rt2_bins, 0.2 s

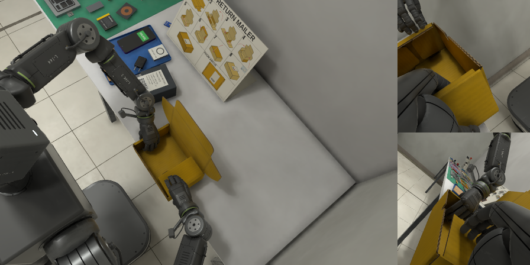R 345 -136 833, 8 40 -91, 18 89 41, 57, tips 13 4 105, 18 74 105, 3 74 105, -11 75 102, -22 74 92. L 368 80 770, -25 3 -97, 12 99 0, 16, tips 12 -25 105, 17 -54 105, 4 -53 105, -11 -54 102, -23 -56 92. Base. Camera 199 -292 1934, 30 23 -93, 79 -60 11

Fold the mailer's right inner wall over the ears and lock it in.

0 130 132 120 103 132 142 84 128 129 128 128 127 128 128 127 128 128 127 128 128 127 128 128 128 128 128 128 128 204 128 128 128 128 128 128 128 128 128 128 128 128 128 128 128 128 128 128
